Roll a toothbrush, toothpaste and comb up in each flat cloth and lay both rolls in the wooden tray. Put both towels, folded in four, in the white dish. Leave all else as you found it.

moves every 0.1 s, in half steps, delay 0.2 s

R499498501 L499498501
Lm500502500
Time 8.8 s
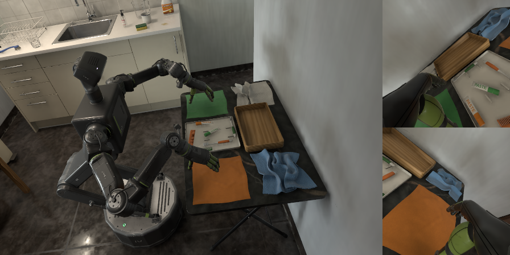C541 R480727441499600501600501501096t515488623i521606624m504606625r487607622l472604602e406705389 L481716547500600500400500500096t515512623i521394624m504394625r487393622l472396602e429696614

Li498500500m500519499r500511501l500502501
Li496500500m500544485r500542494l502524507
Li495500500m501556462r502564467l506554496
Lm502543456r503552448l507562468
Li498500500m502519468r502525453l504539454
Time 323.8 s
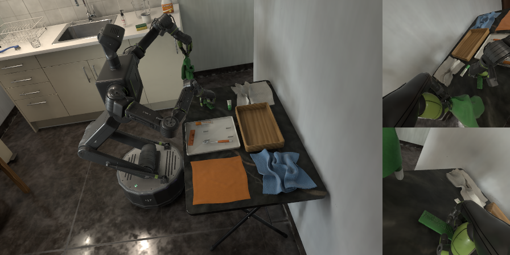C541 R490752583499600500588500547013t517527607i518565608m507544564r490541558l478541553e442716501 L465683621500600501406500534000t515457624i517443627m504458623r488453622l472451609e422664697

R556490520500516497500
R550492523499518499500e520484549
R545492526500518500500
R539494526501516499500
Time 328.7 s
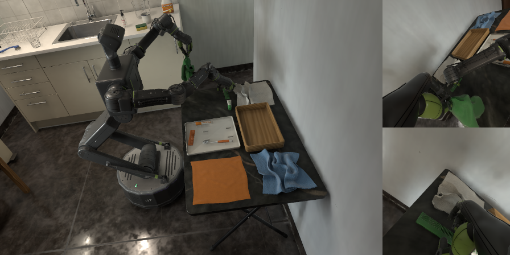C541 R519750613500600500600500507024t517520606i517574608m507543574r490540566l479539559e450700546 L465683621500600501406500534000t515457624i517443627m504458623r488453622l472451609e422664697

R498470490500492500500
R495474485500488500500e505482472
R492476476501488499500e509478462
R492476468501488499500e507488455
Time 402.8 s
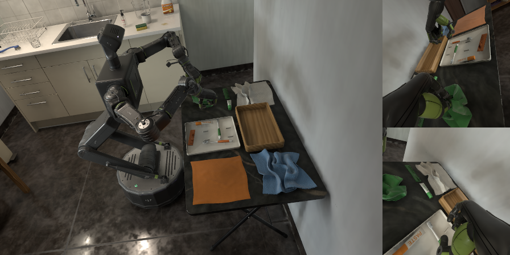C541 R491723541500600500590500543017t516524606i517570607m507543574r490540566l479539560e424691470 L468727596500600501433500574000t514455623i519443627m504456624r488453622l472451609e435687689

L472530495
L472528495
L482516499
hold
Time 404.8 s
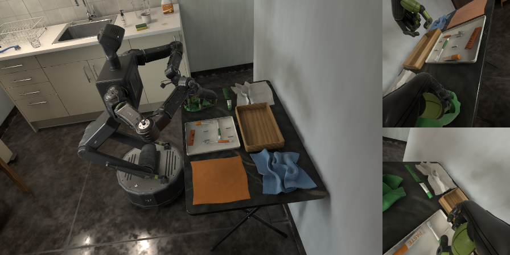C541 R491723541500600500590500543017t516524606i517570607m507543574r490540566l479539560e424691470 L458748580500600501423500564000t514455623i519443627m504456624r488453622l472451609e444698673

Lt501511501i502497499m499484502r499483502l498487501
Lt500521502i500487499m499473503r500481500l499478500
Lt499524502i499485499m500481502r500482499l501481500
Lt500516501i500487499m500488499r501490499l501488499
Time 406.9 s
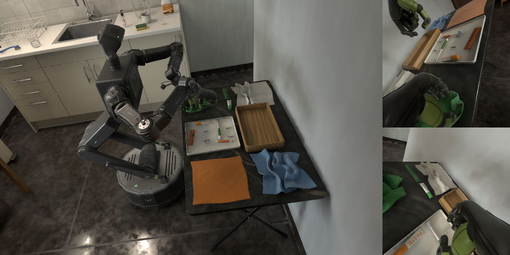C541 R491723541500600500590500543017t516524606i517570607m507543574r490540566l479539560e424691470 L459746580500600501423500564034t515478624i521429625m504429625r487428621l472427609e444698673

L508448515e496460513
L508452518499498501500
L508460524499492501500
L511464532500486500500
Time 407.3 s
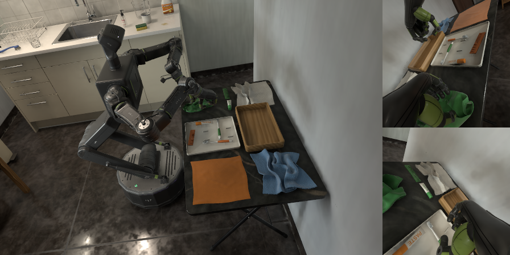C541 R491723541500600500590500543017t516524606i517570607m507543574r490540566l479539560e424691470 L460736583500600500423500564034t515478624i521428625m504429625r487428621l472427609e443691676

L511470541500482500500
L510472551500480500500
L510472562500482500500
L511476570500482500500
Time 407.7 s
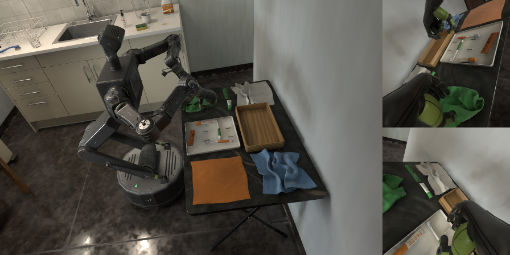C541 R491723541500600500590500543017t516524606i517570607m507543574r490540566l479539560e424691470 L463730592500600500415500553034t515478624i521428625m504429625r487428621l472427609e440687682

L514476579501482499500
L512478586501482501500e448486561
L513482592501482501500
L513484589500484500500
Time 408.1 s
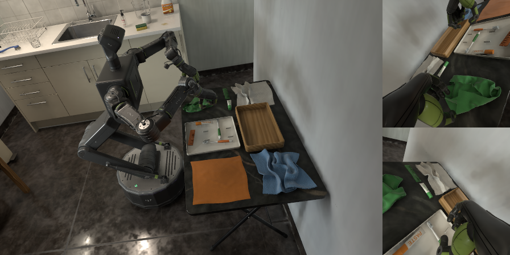C541 R491723541500600500590500543017t516524606i517570607m507543574r490540566l479539560e424691470 L466725609500600500409500541034t515478624i521428625m504429625r487428621l472427609e430685695

L507492556500490500500
L501496520
hold
hold
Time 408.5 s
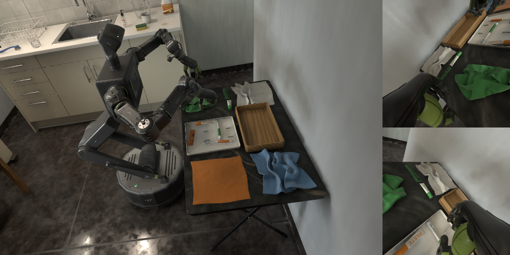C541 R491723541500600500590500543017t516524606i517570607m507543574r490540566l479539560e424691470 L468723621500600500406500534034t515478624i521428625m504429625r487428621l472427609e422685703

hold
hold
Lt500501500i500498500m500499500
Lt500508501i500490502m500494501r500505498l501501500
Lt499520502i501478502m501483502r501518487l503514496
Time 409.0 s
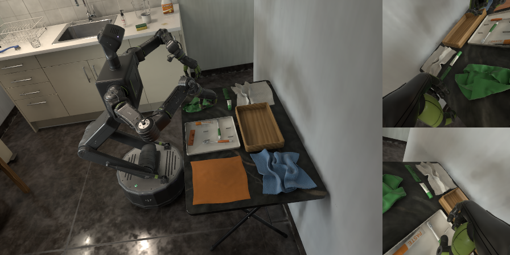C541 R491723541500600500590500543017t516524606i517570607m507543574r490540566l479539560e424691470 L468723621500600500406500534035t515478624i521428625m504429625r487428621l472427609e422685702

Lt500526500i502474500m502472501r502530467l507532480
Lt500526497i502477497m502472499r503526453l506533462
Li502486497m502481498r502512460l504519460
Lr501502478l501505473
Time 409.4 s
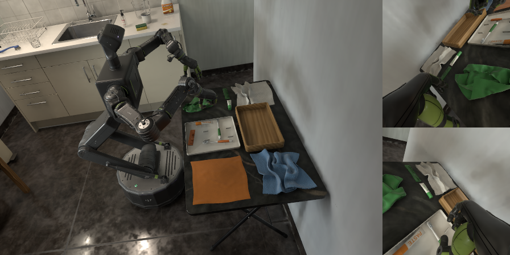C541 R491723541500600500590500543017t516524606i517570607m507543574r490540566l479539560e424691470 L468723621500600500406500534087t515503625i523401626m505403627r489458589l478457590e422685702

Ll500499487
Lr500500498
Lr500500498l500499497
hold
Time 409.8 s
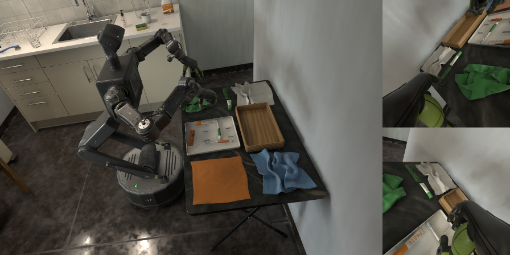C541 R491723541500600500590500543017t516524606i517570607m507543574r490540566l479539560e424691470 L468723621500600500406500534096t515512623i524396625m506394625r490460567l479461561e422685702

Ll500500499
hold
Rt501500501i500501501
Rt501497506i500506509m499501508
Rt502485516i501519517m498510530
Rt501474517i502530515m499537546
Rt498469510i506528507m500559541
Rt498478502i506516500m501546522
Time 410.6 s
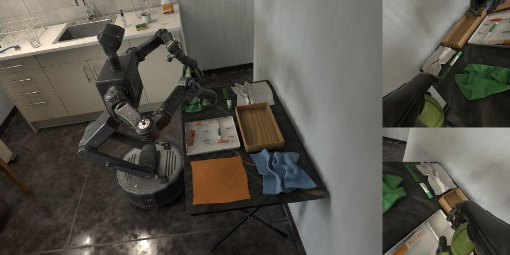C541 R491723541500600500590500543034t518516618i517583622m505546594r490540566l479539560e424691470 L468723621500600500406500534096t515512623i524396625m506394625r490460566l479461560e422685702

Rt497489499i505506499m501528504
Rt499496499m501512499
hold
hold
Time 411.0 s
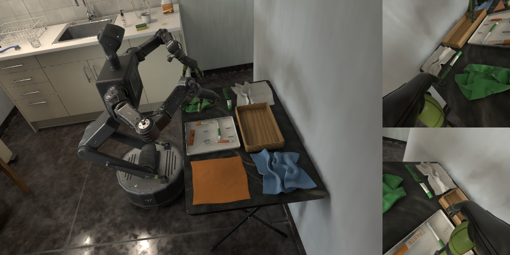C541 R491723541500600500590500543096t516489623i523606624m506600626r490540566l479539560e424691470 L468723621500600500406500534096t515512623i524396625m506394625r490460566l479461560e422685702

Rt500499500
hold
hold
hold
hold
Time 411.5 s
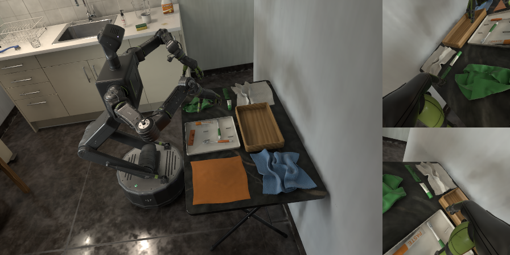C541 R491723541500600500590500543096t515488623i524606624m506606625r490540566l479539560e424691470 L468723621500600500406500534096t515512623i524396625m506394625r490460566l479461560e422685702

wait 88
L504498487503506503500t500492502i500504501m500505500
L509500473506512505500t500483502i500512501m500512500
L512504467504516507500t500484501i500511500m500512500
L512506470504516507500t500489500m500512500
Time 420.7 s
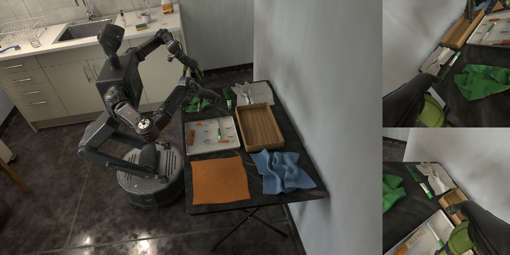C541 R491723541500600500590500543096t515488623i524606624m506606625r490540566l479539560e424691470 L469723618498600502408497538090t515505625i524401627m506399625r490460566l479461560e425684700

L510506471504516507500t500491499i500507499m500512500
L508508471506514508500t500488500i500511500m500512500
L509510473506514508500t500494500i500512500m500512500
L508510474504516507500t500496500i500505500m500505500
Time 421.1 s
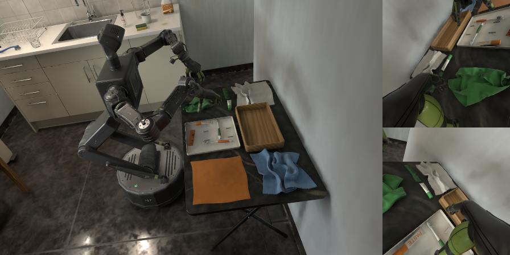C541 R491723541500600500590500543096t515488623i524606624m506606625r490540566l479539560e424691470 L472725612492599507413490548061t515490624i524414626m506415625r490460566l479461560e431684693

L506510476504516507500t500497500i500505500m500504500
L506512479504514507500m500502500
L505514480504514507500t500498500m500503500l500500499
L505514480504516507500t500501500i500501500m500501500
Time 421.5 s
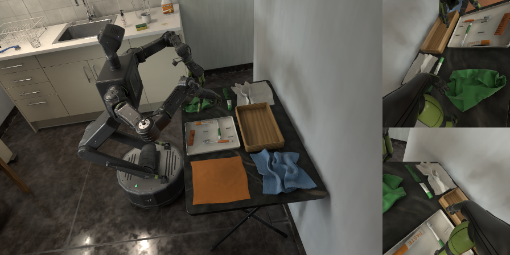C541 R491723541500600500590500543096t515488623i524606624m506606625r490540566l479539560e424691470 L473728607487598512420483558048t515485624i524422626m506422625r490460566l479461560e436685688

L505514483504516507500t500499500e515496478
L504516484504514507500e516498474
L504514484506514505500t500499500l501500500
L501516484504514507500
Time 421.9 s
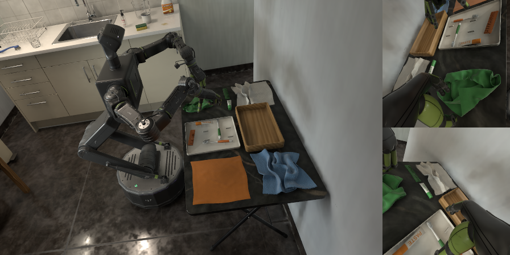C541 R491723541500600500590500543096t515488623i524606624m506606625r490540566l479539560e424690470 L475731603483597517428476566046t515484625i524423626m506423625r490460566l478461559e440685682

L501516487504516507500
L500518492504514507500
L500518492503508503500
L498520493
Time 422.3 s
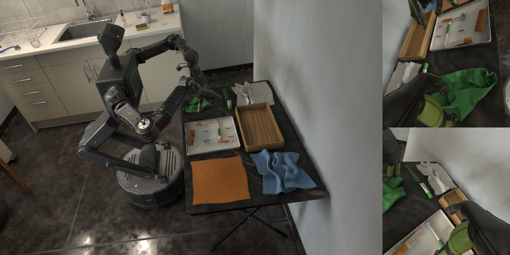C541 R491723541500600500590500543096t515488623i524606624m506606625r490540566l479539560e424691470 L475735600480595523438469572046t515484625i524423626m506423625r490460566l479461559e443687677

L497522494500500500500
L497524494
L498526496
L498528496
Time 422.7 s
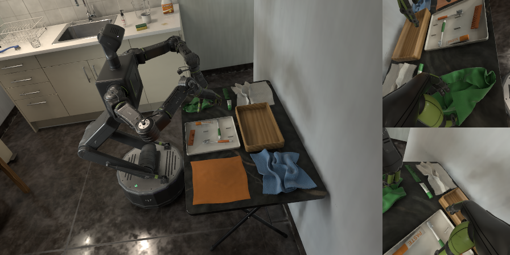C541 R491723541500600500590500543096t515488623i524606624m506606625r490540566l479539560e424691470 L475741598480595524439469573046t515484625i524423626m506423625r490460566l479461559e444690676

L498530496
L499528499
L499518501
hold
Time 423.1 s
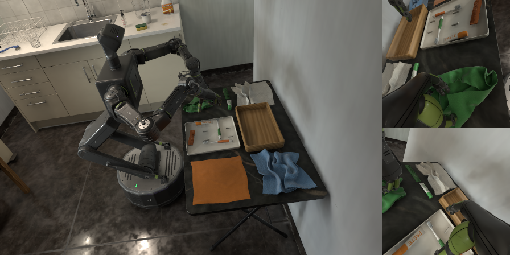C541 R491723541500600500590500543096t515488623i524606624m506606625r490540566l479539560e424691470 L475747597480595524439469572046t515484625i524423626m506423625r490460566l479461559e444693675

hold
hold
L496498502t500495500i500505500m500505500
L492500503
L493500504t500495500i500506500m500505500
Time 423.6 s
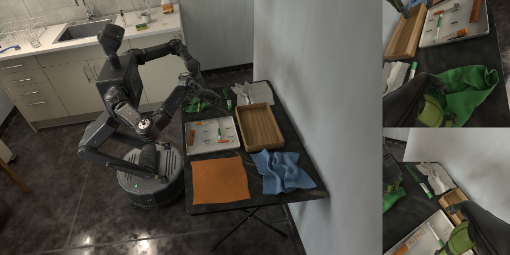C541 R491723541500600500590500543096t515488623i524606624m506606625r490540566l479539560e424691470 L475748597480595524439469573044t515483625i524423626m506424625r490460566l479461559e444694675

L496500504t500496500i500506500m500505500
L497498503t500496500i500506500m500505500
Lt500496500i500506500m500505500
Lt500495500i500506500m500505500
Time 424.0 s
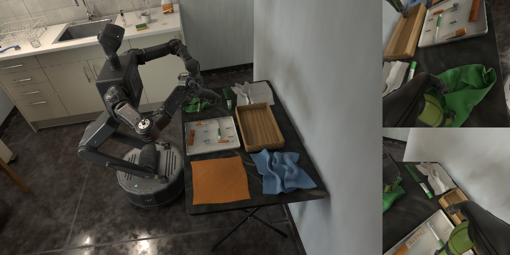C541 R491723541500600500590500543096t515488623i524606624m506606625r490540566l479539560e424691470 L474749598480595524439469572031t515477625i524431626m506431625r490460566l479461559e443694676

Lt500495500i500506500m500505500
Lt500495500i500506500m500505500
Lt500495500i500506500m500505500
Lt500495500i500506500m500505500
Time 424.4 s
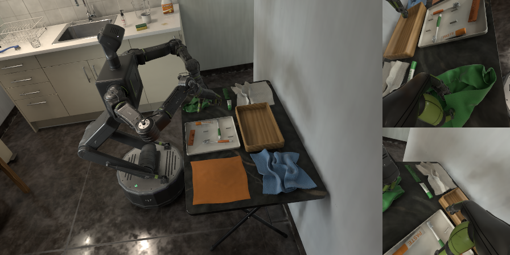C541 R491723541500600500590500543096t515488623i524606624m506606625r490540566l479539560e424691470 L474748598480595524439469572019t515472625i524439626m506437625r490460566l479461559e443694676

Lt500495500i500506500m500505500
Lt500495500i500507500m500506500
Lt500495500i500507500m500506500
Lt500495500i500507499m500506500
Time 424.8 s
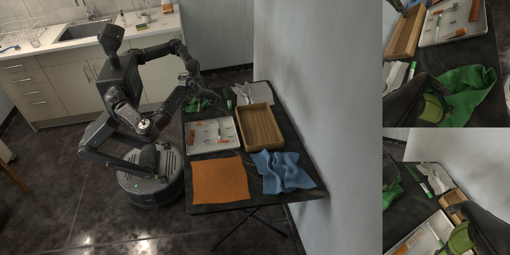C541 R491723541500600500590500543096t515488623i524606624m506606625r490540566l479539560e424691470 L474748598480595524439469572007t515466625i524446626m506443626r490460566l479461559e443694676

Lt499494499i500506498m500506499
Lt499494500m500506500
Lt500493499i499503499m500506499
Lt501492499
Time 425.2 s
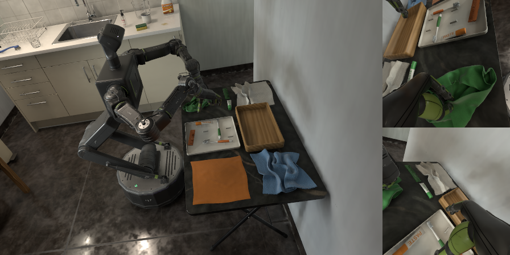C541 R491723541500600500590500543096t515488623i524606624m506606625r490540566l479539560e424691470 L474748598480595524439469572000t514462625i525451625m506448626r490460566l479461559e443694676

Lt501492497
Lt502486495i498506498m499507496r500499498l500500498
Lt502481493i497508497m498510495r500500497
Lt502480493l501500497
Lm499510495r500500497
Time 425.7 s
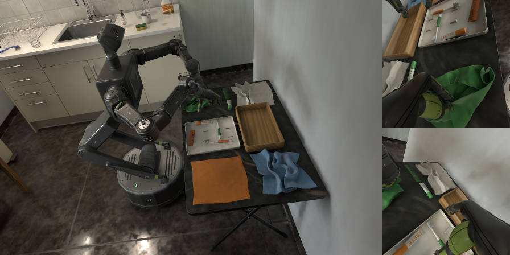C541 R491723541500600500590500543096t515488623i524606624m506606625r490540566l479539560e424691470 L474748598480595524439469572000t514462625i525452625m506450627r490460564l479461558e443694676

Lr500500497l501499497
L497496503
L496486507496498496500r500500497l500500498
L493476513493494493500l500500498
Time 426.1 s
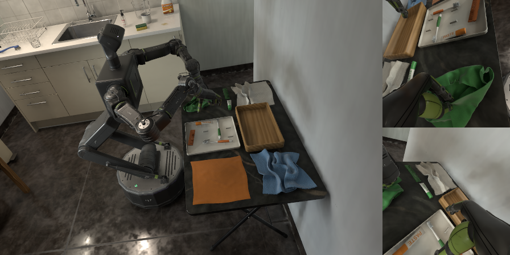C541 R491723541500600500590500543096t515488623i524606624m506606625r490540566l479539560e424691470 L474748598480595524439469572000t514461625i524452625m507450627r491460561l480460555e443694676

L491472516491492492500r500499497l500500498
L491474516491492492500
L492476517491492492500r499499498l500499499e481488532
R499498501 L492480520491492492500r499499499l500499499
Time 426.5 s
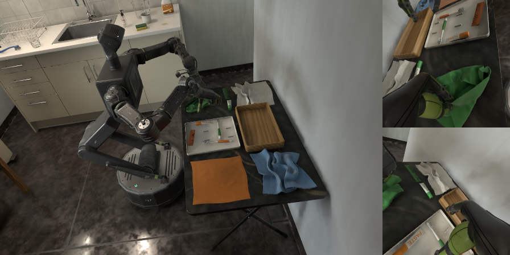C541 R491723541500600500590500543096t515488623i524606624m506606625r490540566l479539560e424691470 L473743601485597517433477571000t514461625i524452625m507450627r491459558l479460552e440693682

L488482522491490492500r499499499
L487482523493488493500r500499499l500499499
L488484524494488495500r500499499
L489486526496486493500r500499499
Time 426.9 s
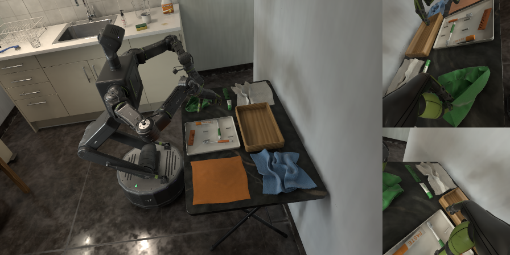C541 R491723541500600500590500543096t515488623i524606624m506606625r490540566l479539560e424691470 L471740605490599510427486567000t514461625i524452625m507450627r490458557l479459551e435691689

L487486529496486493500r500499499
L485486530494486492500
L484488532494488492500
L485490533496488493500
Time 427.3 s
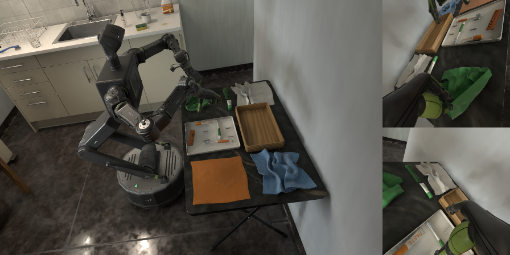C541 R491723541500600500590500543096t515488623i524606624m506606625r490540566l479539560e424691470 L469737611494600505419492559000t514461625i524452625m507450626r490457556l478459551e429691696

L484492534496486493500
L484494532494486495500
L489494520
L496496507499498499500
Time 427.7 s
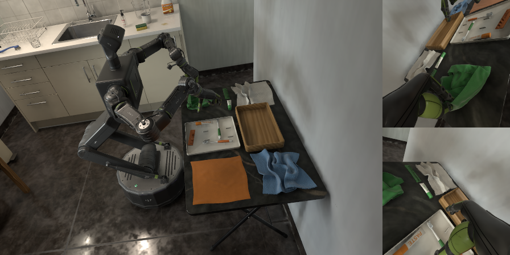C541 R491723541500600500590500543096t515488623i524606624m506606625r490540566l479539560e424691470 L466735618499600501414499551000t514461625i524452625m507450626r490457556l478459551e421692703

hold
hold
hold
hold
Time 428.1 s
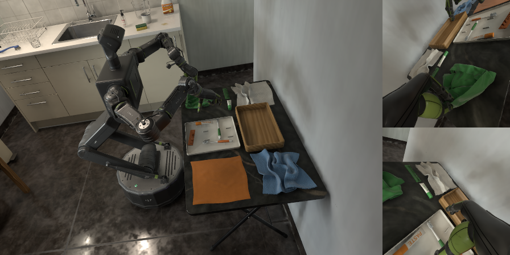C541 R491723541500600500590500543096t515488623i524606624m506606625r490540566l479539560e424691470 L466735619500600500413500550000t514461625i524452625m507450626r490457556l478459551e420692704

hold
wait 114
R506498522500492500500t500506501i500496501m500495500 L493498507500504500500
R513500545500484500500t500514501i500488501m500487500 L488498513500506500500
R514502555499482501500t500514501i500487501m500487500 L486500517500506500500
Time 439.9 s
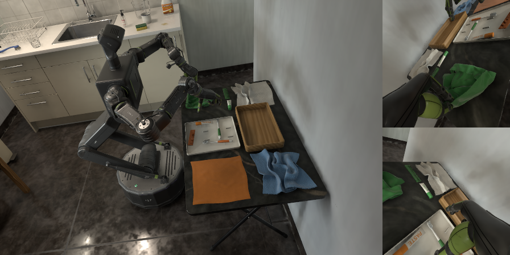C541 R492723541500600500590500543096t515488623i524606624m506606625r490540566l479539560e426691471 L466735619500600500414500550000t514461625i524452625m507450626r490457556l478459551e419692704

R514502555499482501500t500511501i500488500m500487500 L488498516500508500500
R513502553500480500500i500489500m500488501 L486498515500508500500
R513504553500480500500t500503499i500489500m500488500e532500539 L486498515500508500500
R511506552500482500500t500501498i500489500m500488500e531498540
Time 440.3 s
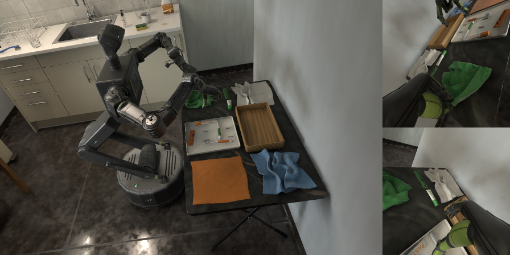C541 R495724553499600499583502556072t515503627i524591626m506590625r490540566l479539560e434692479 L463735622500600500417500555000t514461625i524452625m507450626r490457556l478459551e415692708

R511508552500482500500t500507499i500489500m500488500e527500536
R509510552499480501500t500510500i500490500m500495500
R506508552499480501500t500511500i500495500m500495500
R503504552500482500500t500511500i500496500m500497500
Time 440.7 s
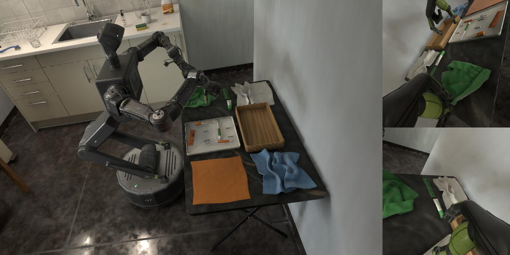C541 R498726565498600499574503567053t515508625i524577626m506575625r490540566l479539560e440692488 L462736624500600500418500557000t514461625i524452625m507450626r490457556l478459551e413692709

R500508552500482500500t500500499m500498500
R499512557500482500500t500504499i500495499m500495499r500500499l500500499
R499514559500484500500t500501500i500499500m500499500r499500500l500501500
R499516565500484500500t500508499i500498499m500497499r500500499l500500499
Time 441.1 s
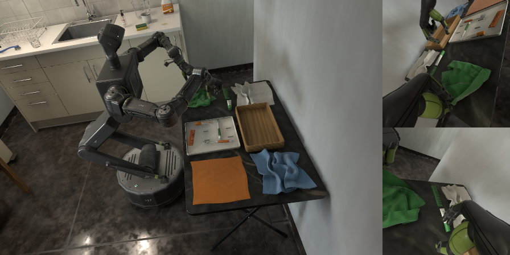C541 R499728577497600497563504577040t515517624i524571626m506572625r490540566l479539560e445693497 L462735624500600500418500557000t514461625i524452625m507450626r490457556l478459551e413691709

R499516568500484500500t500504500i500502500m500501500r500500501l500500501
R498520567499484499500t500503500i500499500m500499500l500499500
R496522565499484499500t500506500i500497500m500497500r500501498l500500498e516506559
R497524558500484500500t499500500i500501500m500501500r500501500l501500500e510508551
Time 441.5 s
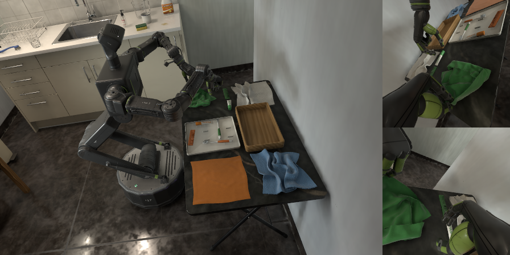C541 R499732592497600496553505585032t516522624i524570625m506570625r490540566l479539559e450695510 L462735624500600500418500557000t514461625i524452625m507450626r490457556l478459551e413691708

R499522548501484499500r500500501e508510546
R498524534500484500500l500500501
R499524521500484500500 L497498497
R499524510
